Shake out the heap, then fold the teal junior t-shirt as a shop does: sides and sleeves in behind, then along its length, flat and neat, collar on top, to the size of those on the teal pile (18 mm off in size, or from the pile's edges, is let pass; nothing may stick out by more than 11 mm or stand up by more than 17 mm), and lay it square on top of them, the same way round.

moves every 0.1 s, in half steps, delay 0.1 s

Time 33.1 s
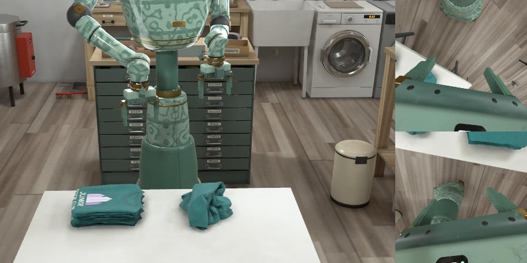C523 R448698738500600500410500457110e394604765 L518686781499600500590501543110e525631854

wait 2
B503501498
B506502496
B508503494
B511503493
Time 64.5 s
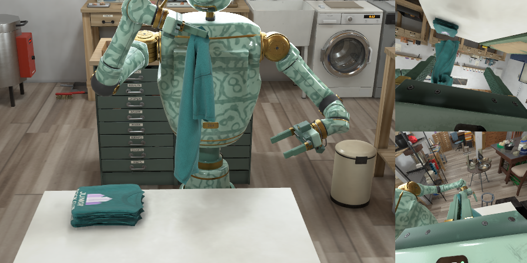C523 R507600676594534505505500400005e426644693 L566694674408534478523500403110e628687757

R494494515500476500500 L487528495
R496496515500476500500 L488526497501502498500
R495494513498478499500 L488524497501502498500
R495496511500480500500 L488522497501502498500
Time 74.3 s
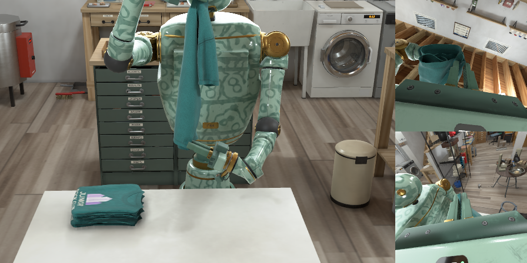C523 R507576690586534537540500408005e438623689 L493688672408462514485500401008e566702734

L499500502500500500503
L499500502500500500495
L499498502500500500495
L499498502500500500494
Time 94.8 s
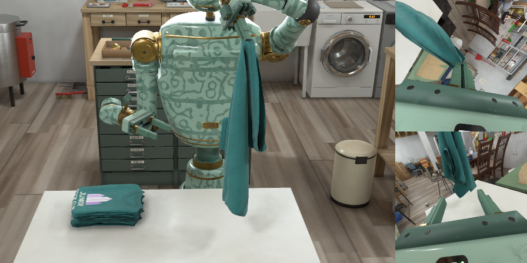C523 R473684682584516448447500415071e452711769 L536598650528562427541423451003e587587708

R504502501499504498500e507500514 L502498499500492500500
R502502501499502498500e499500512 L501498498
R499500502 L500498500500498500500
hold
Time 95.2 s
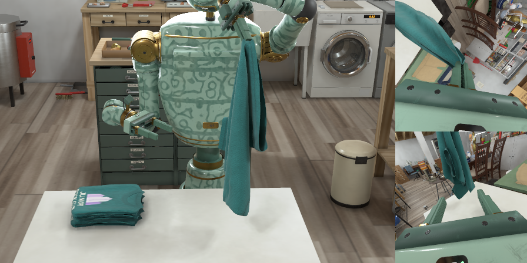C523 R474685682583514445445500417071e454711771 L536598649532562428544423453003e585586708

hold
hold
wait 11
R512498495500498500496
R523498490500494500493
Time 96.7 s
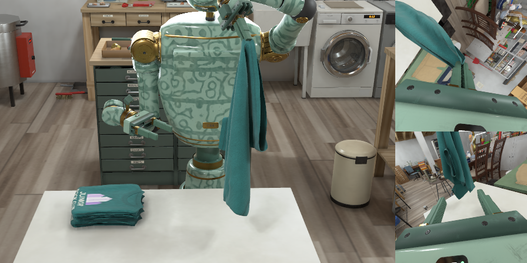C523 R473685682583514445445500417071e454710772 L536598649532562429544423453003e585585708

R531498485501492498500
R534498482499492498496
R538498481499490498500
R540498479498490499497
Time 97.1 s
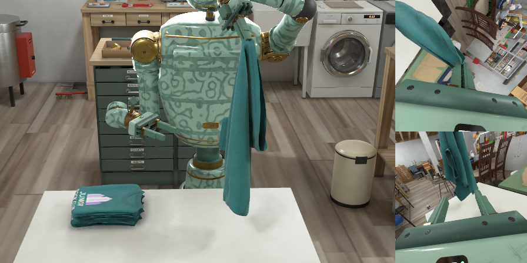C523 R479685679585513449449500414060e455711767 L536598649532562429544423453003e585585708

R543498478500490500500
R545496479499488498497
R547498477499488498500
R547498477499488498497
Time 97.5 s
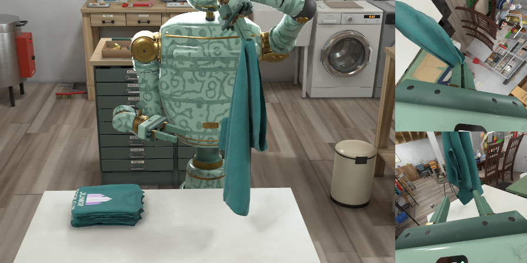C523 R488684674589511456456500410054e457710761 L536598649532562429544423453003e585585708

R547498477499488498500e501498465
R545498477501488498496e490498466
R543498478501488498500
R540498479499490498497
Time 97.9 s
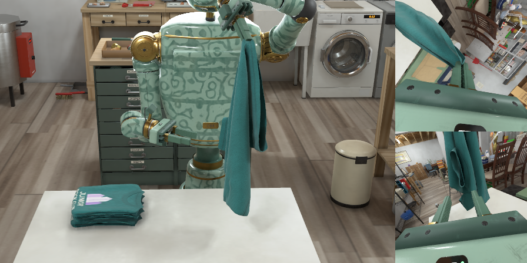C523 R498684669593509465465500406047e458710753 L536598649532562429544424453003e585586708

R538498481499490498500
R536498482498492499497
R531498485500492500500
R523498490501494498500
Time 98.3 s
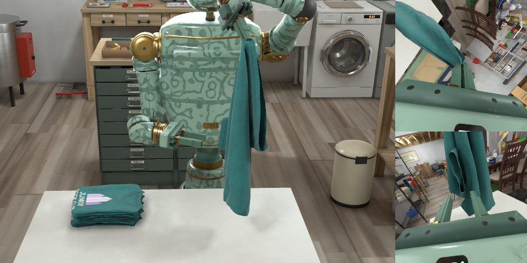C523 R506684665596508472472500404041e460708746 L536598649532562429544423453003e585585708

R514498495
hold
hold
hold
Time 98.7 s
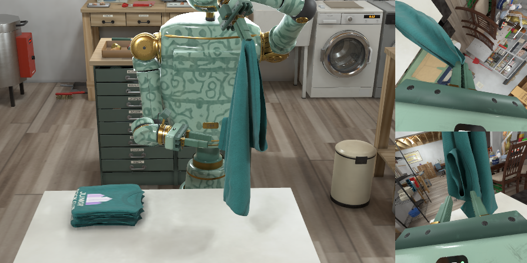C523 R510684663596507474474500403041e461707744 L536598649532562429544423453003e585585708

hold
hold
R498498499
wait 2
R500500500
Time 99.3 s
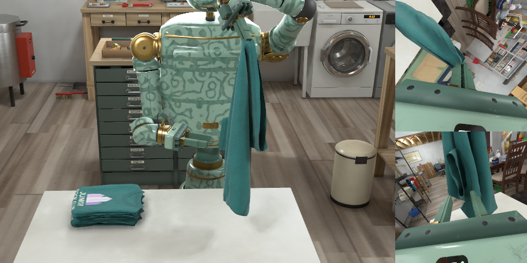C523 R510684663596507474474500403041e461707744 L536598649532562429544424453003e585585708

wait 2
R519502497
R537504493
R544504491499498502500e507496489
R540504490e493498488
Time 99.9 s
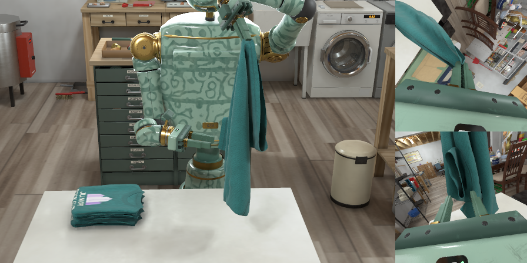C523 R513685662596507474474500403041e463707743 L536598649532562429544423453003e585585708

R533504492e500498492
R528504495500500500497
R526502496498500499497
R522502495e503498497
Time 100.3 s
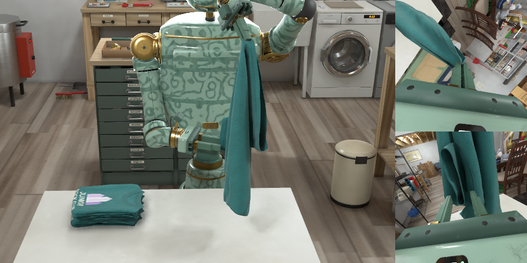C523 R521686660597508475475500403037e464706741 L536598649532562429544423453003e585586708

R513502497e491500496
R506500500e486500496
Re492500498
R502500501
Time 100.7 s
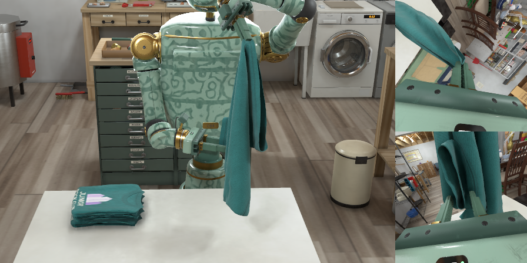C523 R524686659597507475475499403038e463706740 L536598649532562429544423453003e585585708

hold
R500500500500500500482
hold
R499498502
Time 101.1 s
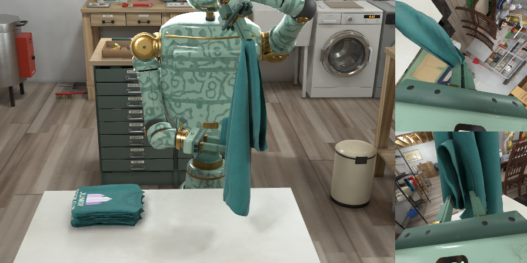C523 R524686659597507475475499403024e463706740 L536598649532562429544424453003e585585708

hold
R499500502500500500490
R500500500500500500490
R500500500500500500495
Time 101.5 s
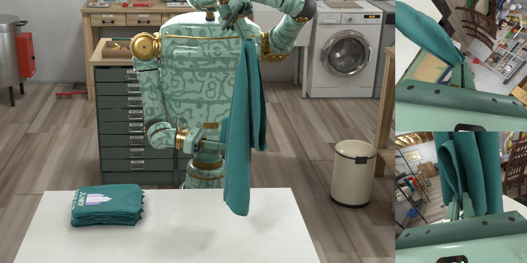C523 R524686659597507475475499403009e463706740 L536598649532562429544424453003e585585708

hold
hold
R499498502
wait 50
R492490500498500506500 L510498503500504500500
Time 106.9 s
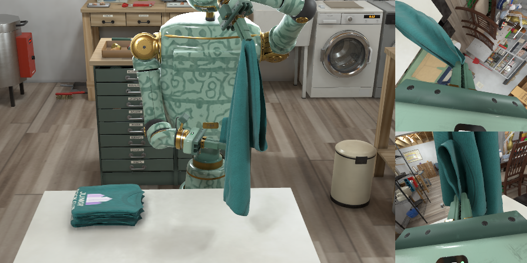C523 R524686659597507475475499403003e463706740 L536598649532562429544423453003e585585708

R482480499496500514500 L520500503501508498500
R478474498495498517500 L524500504501512498500
R478472498493498519500 L524500504501512498500
R478472498493498519500 L524500504501510498500
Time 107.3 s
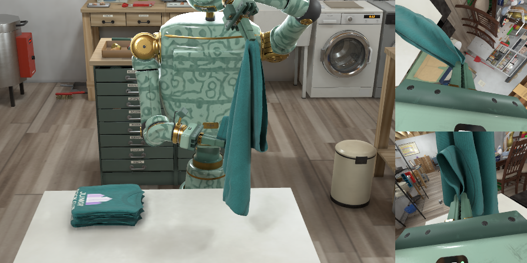C523 R521683659596514475476496403003e458705737 L539598649529562427541423451003e590587708

R477472500493498519500 L524500504500510500500
R476472498494498517500 L524500504500510500500
R478474498495498519500 L524498504501510498500
R480472499495498519500 L524498504502510499500
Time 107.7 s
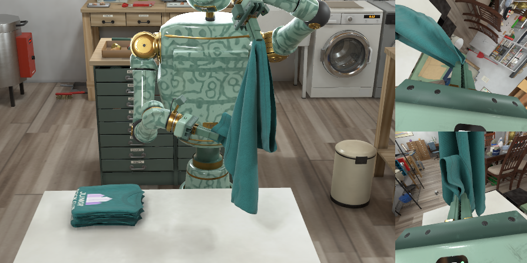C523 R516677658593526475478488403003e451703730 L544598650523562425537423448003e597591708

R478472498493498519500e474478466 L521500506502508499500e527522499
R479472501493498519500 L521500506501508498500
R480472499493498521500 L524500504501508498500
R480470499493498521500 L524500504500510500500
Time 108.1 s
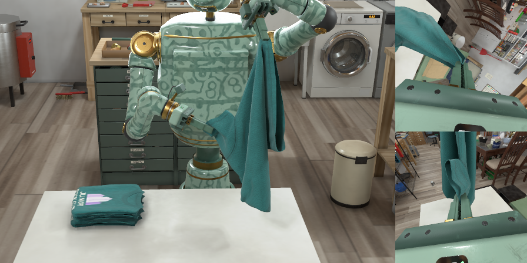C523 R512671658589538475481481404003e444698723 L549598651519562424532423445003e603594708

R480470499493498521500 L521500506500510500500
R480470499491500520500 L523502506501508498500
R480468499489500518500 L523506506501508496500
R478466496487502519500e479466470 L524510504501508496500
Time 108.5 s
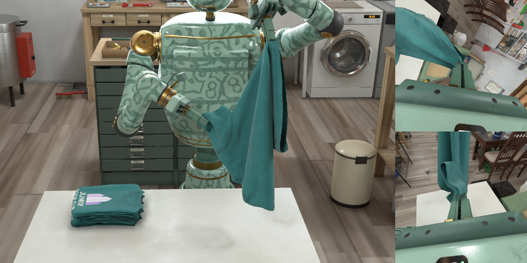C523 R508665657582550473485473405003e437690715 L554599651514563423528423442003e609598709

R478466496487502519500e481464470 L524516504499508498500
R478464496487504519500e478460472 L525520507499506498500
R476464496484504521500e476458471 L525526507499506498500
R476464496484502521500e476456471 L523528506501508496500
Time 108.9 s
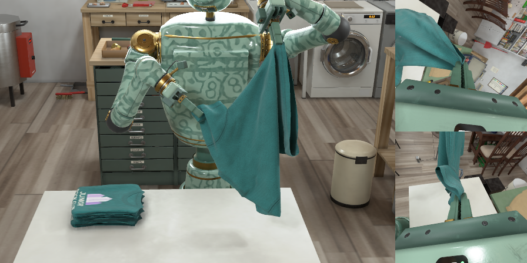C523 R503658657574558466488462408003e432683708 L559602652511562422523422441003e615603710

R478464496486502521500e478452474 L523530506501508496500
R480464497486504521500e482450475 L523532506501506498500
R482464497484504521500 L523534506499506498500
R484464498484502521500 L521536506499506498500
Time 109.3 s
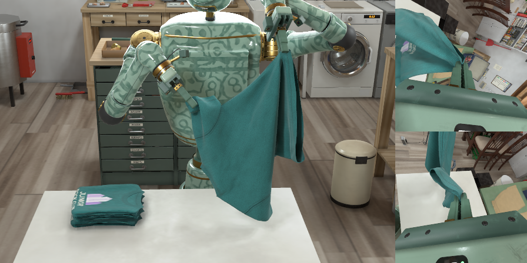C523 R498651655563565458493451413003e428673703 L564609653509562422518422440003e621611712

R484464498486502521500 L517534505501506496500
R488468497487502519500 L515532504501506496500
R490468497487504519500 L515530506501506498500
R494468498487508517500 L513530505499506498500
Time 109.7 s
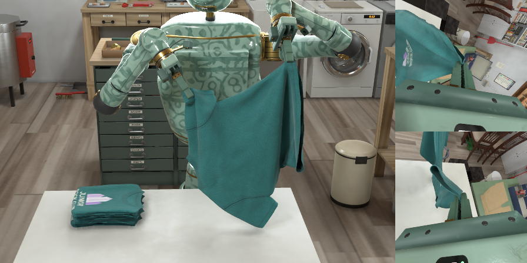C523 R495644655553569450499442419003e425662698 L568616654506561421513421440003e626618714

R496468499488512515500 L511530505499504498500
R497470497486514513500e506458485 L510528503499504498500
R495470497486514513500e505458487 L512528503497504497500
R496470499488514513500e505454487 L509530504497504495500
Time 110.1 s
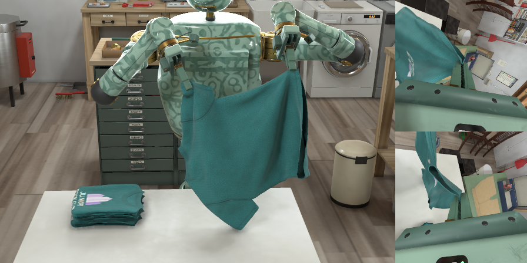C523 R494637654540569440501434425003e424652695 L571623654505561421510421440003e630624717

R496470499488514513500 L511530505499504496500
R498472499488514513500 L509530504499504498500
R498472499488514513500 L510530503499504498500
R500472500489514512500 L507530504499504498500e510532511
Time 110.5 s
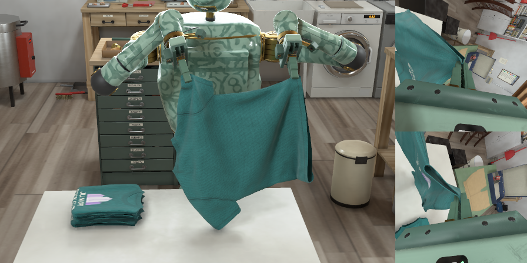C523 R493631653526567431500428431003e425642692 L573629655504559419506419441003e633629720

R500472500489514512500 L505532503e510530511
R502472501488512513500e507442498 L505532503499502498500
R504472501488512513500e504434501 L505532503499504498500
R506474502489512512500e500426506 L503532503499504498500
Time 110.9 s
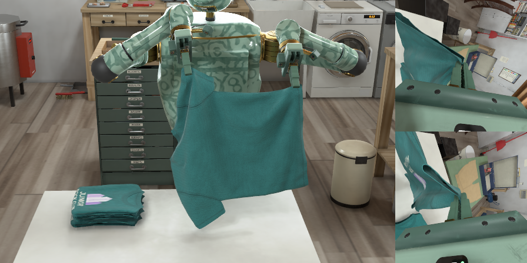C523 R493626653513563423500423437003e427630691 L575636655503558419503419442003e635635722

R506476502489512510500e508428508 L501530502499502498500
R503484503492508506500 L499520502
hold
hold
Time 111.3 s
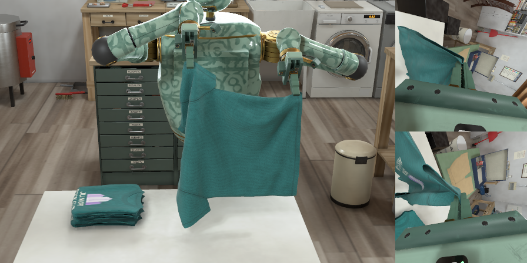C523 R495621653502557418501418443003e428617693 L575642656502557418501418443003e637639725

hold
hold
hold
hold
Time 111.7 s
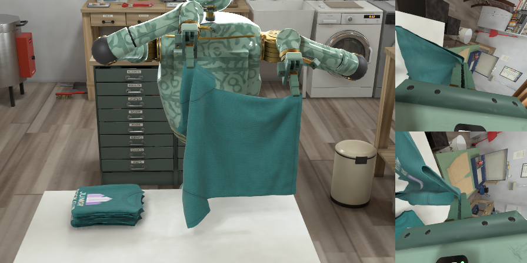C523 R495621653502557418501418443003e428617692 L575642655502557418501418443003e637639724

hold
hold
hold
hold
